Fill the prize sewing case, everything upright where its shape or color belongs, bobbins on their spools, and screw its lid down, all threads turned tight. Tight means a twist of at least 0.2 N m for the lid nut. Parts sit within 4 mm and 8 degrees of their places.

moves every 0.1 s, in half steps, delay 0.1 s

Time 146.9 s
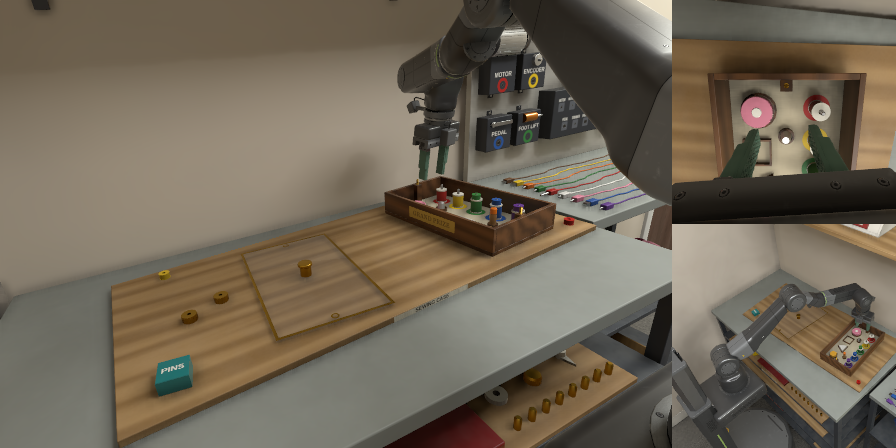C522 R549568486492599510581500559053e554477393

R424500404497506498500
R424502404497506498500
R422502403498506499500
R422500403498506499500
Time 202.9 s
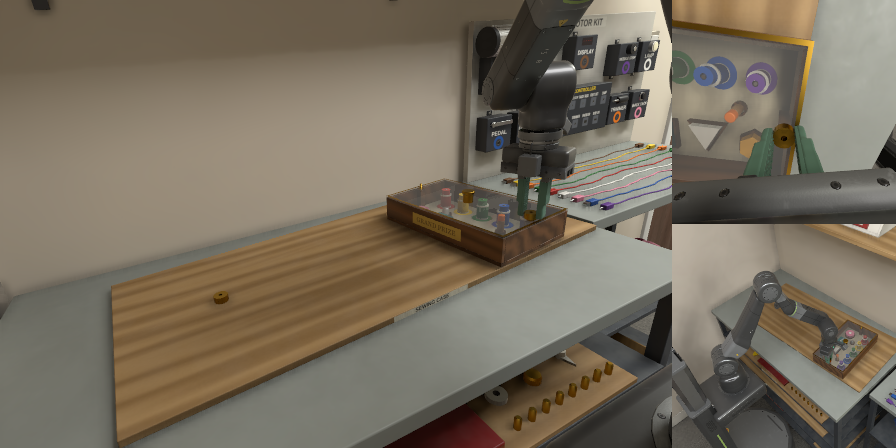C522 R584574426500600500563500422022e570445367

R500504497500606500500
R500504497500606500500
R500504497500604500500
R500504497500604500500
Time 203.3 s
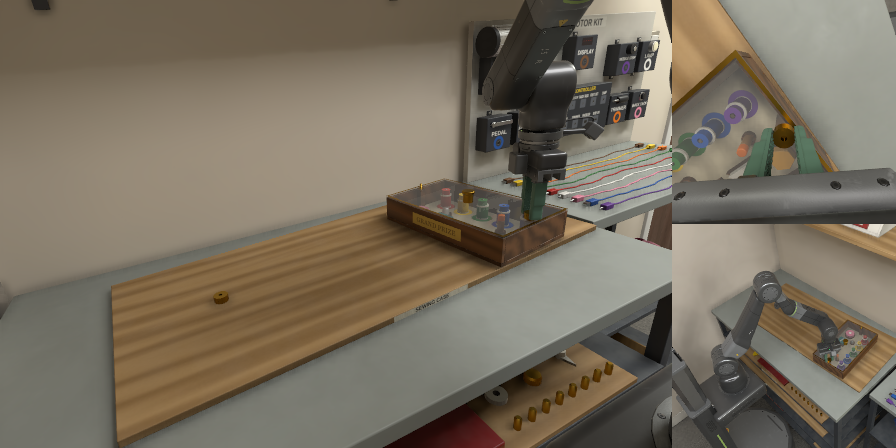C522 R584574426500600500490500401022e570445367

R500504497500606500500
R500504497500606500500
R500504497500606500500
R500504497500598500510
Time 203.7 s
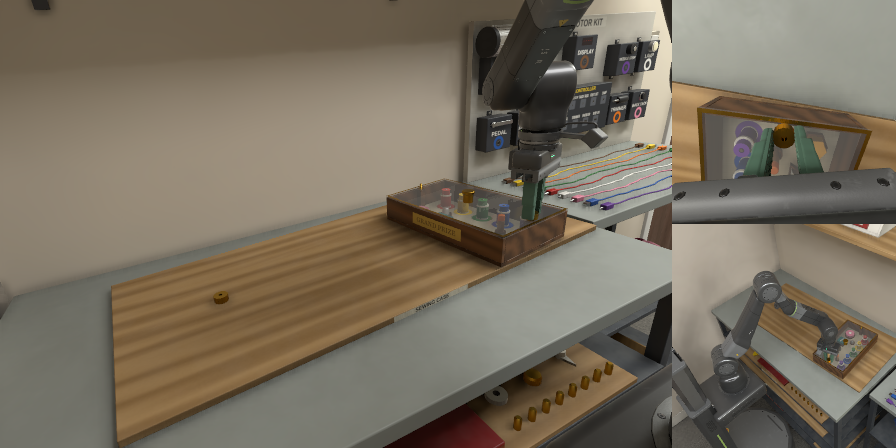C522 R584574426500600500423500437022e570445367

R500504497500562500509
hold
hold
R500498497500494500500
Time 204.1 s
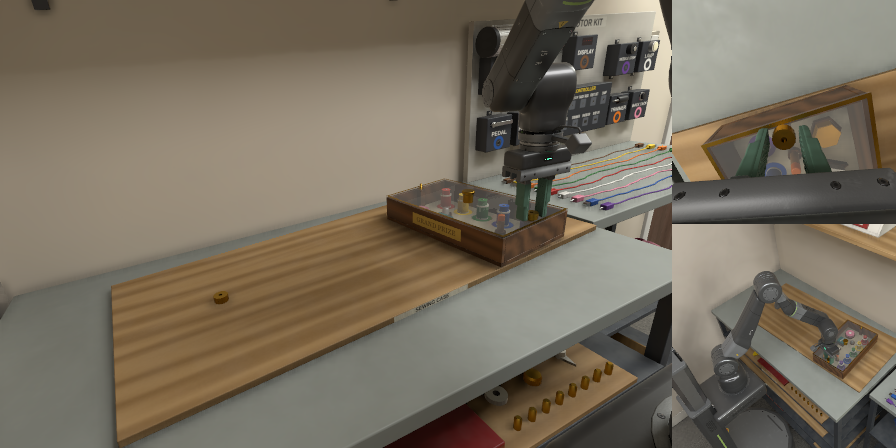C522 R584574426500600500405500469031e570445368

R500498497500458500500
R500498497500418500500
R498498499500398500500
R498498499500396500500
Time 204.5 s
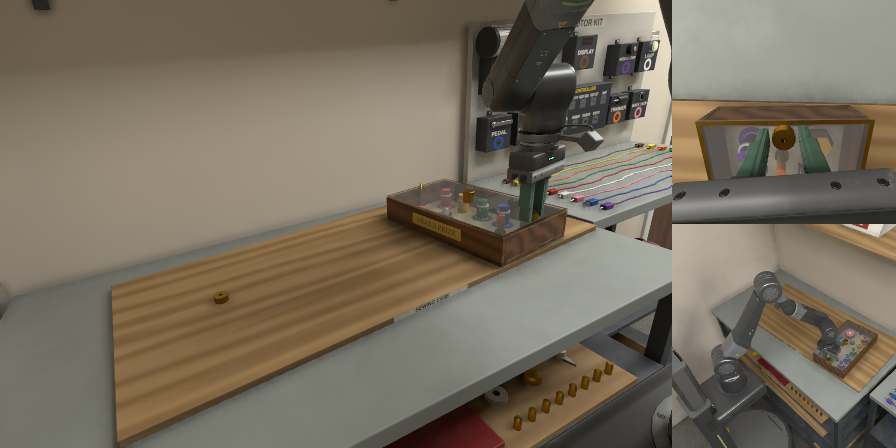C522 R584574426500600500425500433031e570445368

R500498497502396501500
R501498496502396501500
R500498497500396500500
R498498499500396500500
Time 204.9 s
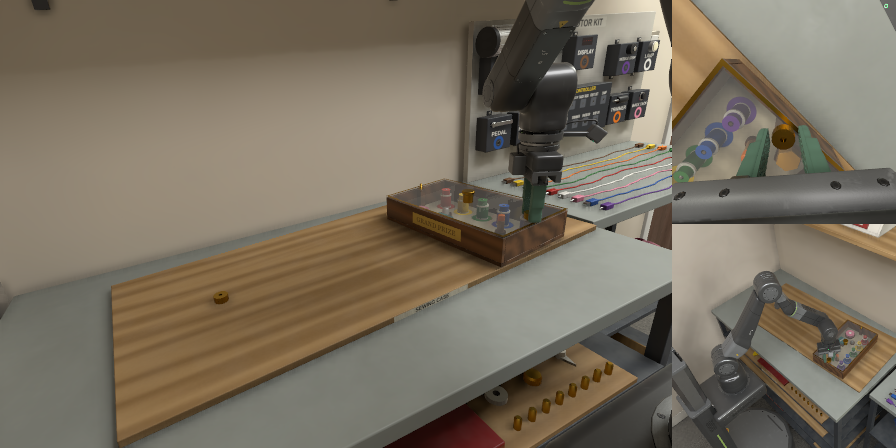C522 R584574426500600500494500400031e570445368

R498498499500396500500
R501498498500396500500
R500498497500396500500
R500500497500396500500
